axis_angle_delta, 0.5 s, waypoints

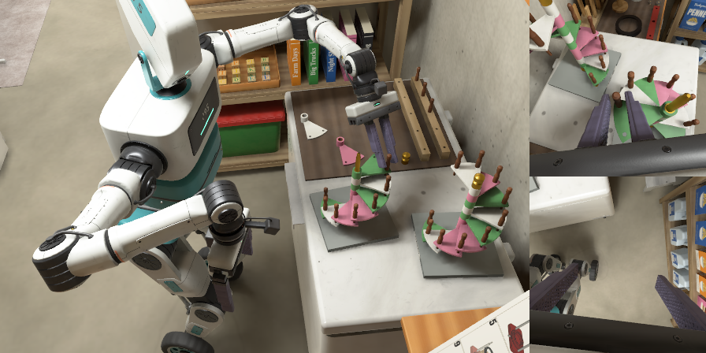R 338 -380 254, 0 0 -100, 0 -100 0, 128. L 606 55 212, 39 -47 -79, -75 -66 2, 24. Base. Camera 603 -910 1248, -21 62 -76, 96 26 -6

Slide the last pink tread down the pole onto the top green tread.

right position: 0.0 0.0 0.0
left position: -0.9 1.0 4.5; rotation: -0.05 0.18 -0.98 1.0; gripper: 2.8
base: 0.0 0.0 0.0
